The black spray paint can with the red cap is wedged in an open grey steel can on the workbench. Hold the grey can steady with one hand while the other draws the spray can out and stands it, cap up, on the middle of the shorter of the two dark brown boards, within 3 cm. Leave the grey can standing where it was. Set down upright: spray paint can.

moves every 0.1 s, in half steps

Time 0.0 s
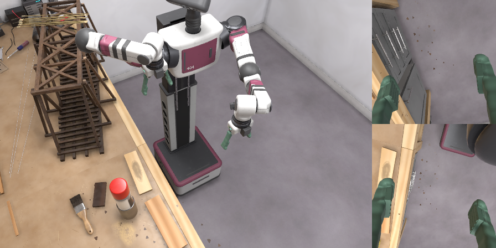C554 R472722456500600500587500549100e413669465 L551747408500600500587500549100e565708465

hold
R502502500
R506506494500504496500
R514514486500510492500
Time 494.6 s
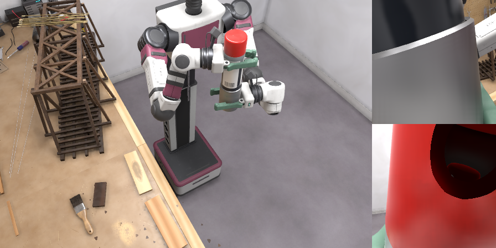C554 R554650419600498498498501400020e481710419 L525694417401502485485501599055e573724476

hold
hold
hold
hold
hold
hold
hold
hold
hold
hold
R500486504
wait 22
R502486504
hold
hold
R500486506
hold
hold
hold
hold
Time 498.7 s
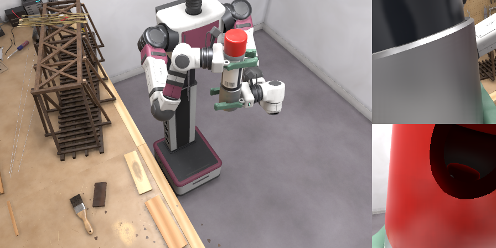C554 R554649419600497498498501400020e481710419 L525694417401502485485501599055e573723476

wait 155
R500486504
hold
hold
hold
hold
hold
hold
hold
hold
R502486504
hold
hold
hold
hold
hold
hold
hold
hold
hold
hold
R500488504
hold
hold
hold
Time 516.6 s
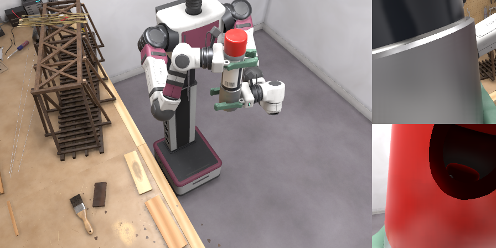C554 R554649419600497498498501400020e481710419 L525694417401502485485501599055e573723476

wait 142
R502486506
hold
hold
R500488504
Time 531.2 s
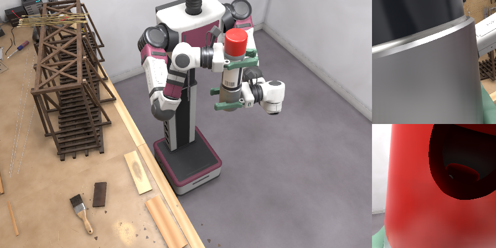C554 R554649419600498498498500400020e481710419 L525694417401502485485501599055e573724476

hold
hold
R500486504
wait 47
L500518502500500506490
hold
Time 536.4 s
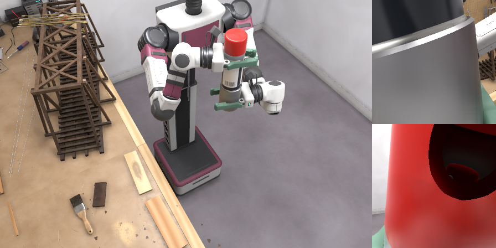C554 R554649419600497498498500400020e481710419 L525694417401502485485501599055e573723476

hold
hold
hold
hold
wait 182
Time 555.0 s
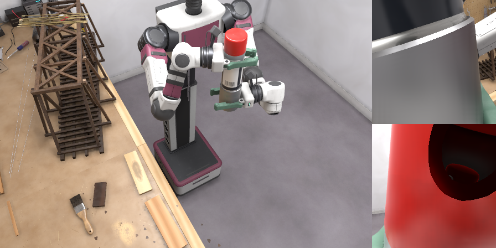C554 R554649419600498498498500400020e481709419 L525694417401502485485501599054e573724476

hold
hold
L498506502
R500500502500500502500
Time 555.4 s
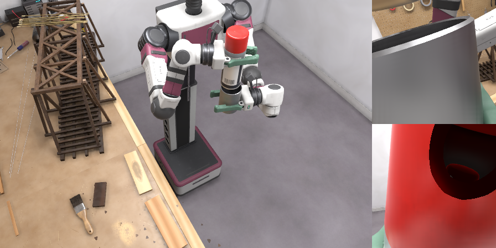C554 R554647419600500498498500400020e481706418 L525697417401499485485500599054e572726477

hold
hold
R494494496500502502500
R488488490500506502500
R475488477500512500500
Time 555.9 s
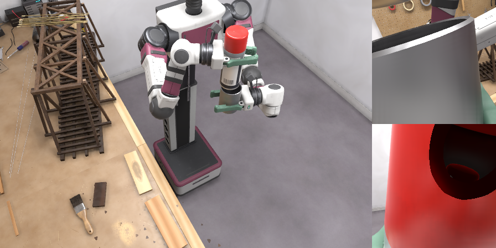C554 R553646418600501496496500400020e479705417 L525697417401499485485500599054e572725477

R459492461500518500500
R443504448500524502500
R436518440500528502500
R434532438500530500500
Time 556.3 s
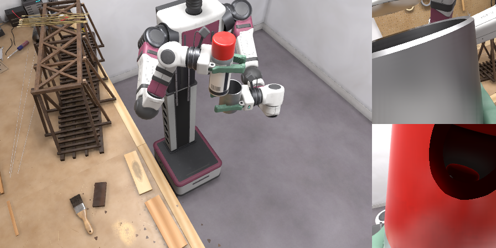C554 R542647407598501479479500402020e464704416 L525697417401499485485500599054e572725477

R436542440500532500500
R438548442500532502500
R439552446500532502500
R439554448500532502500
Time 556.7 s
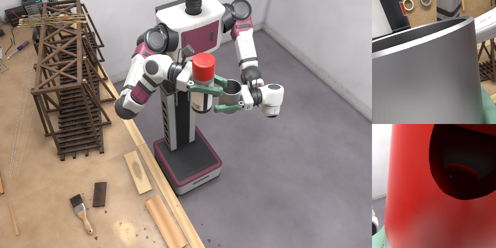C554 R527658393590501456456500410020e445711422 L525697417401499485485500599054e572725477

R437556448500532500500
R437560450500532500500
R437562452500532502500
R439562454500532502500
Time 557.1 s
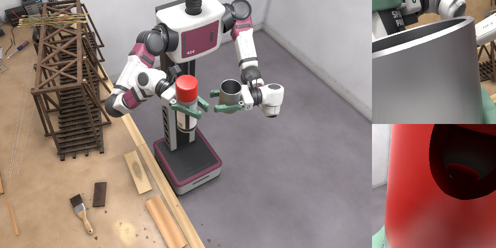C554 R513672382577500436436499423020e434719431 L525697417401500485485500599054e572725477

R439564456500532500500
R439564458502532500500
R437564458502532500500
R435566460500532500500
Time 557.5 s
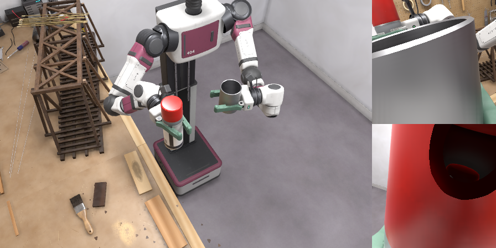C554 R499686372560500420420499440020e429729440 L525697417401499485485500599054e572725477

R435568462500534500500
R435568464502534500500
R435568466502532500500
R435568468502532500500
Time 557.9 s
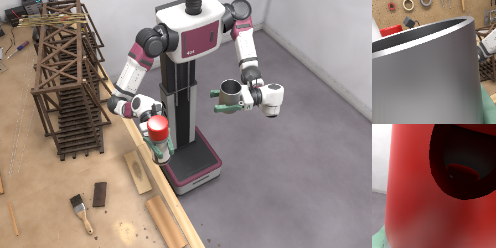C554 R485701364539500408408499461020e430739450 L525697417401500485485500599054e572725477

R433568472500532500500
R431566474500532500500
R429566476502534500500
R429566480502534498500
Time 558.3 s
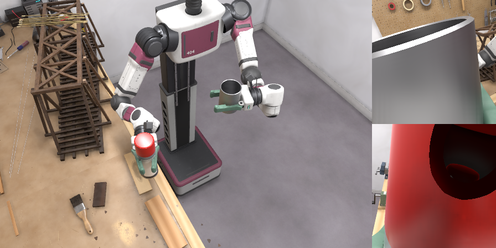C554 R469717357515500401401499485020e431744457 L525697417401500485485500599054e572725477

R426566482500532498500
R424564484500532500500
R422562488502532500500
R422560494502532500500
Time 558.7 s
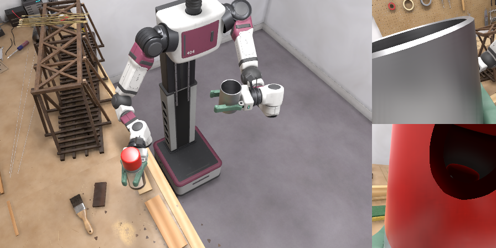C554 R452732354491500400400499509020e431746461 L525697417401500484484500599054e572725477

R422558498500532500500
R420556502500532500500
R418554504502532500500
R418552510502532498500
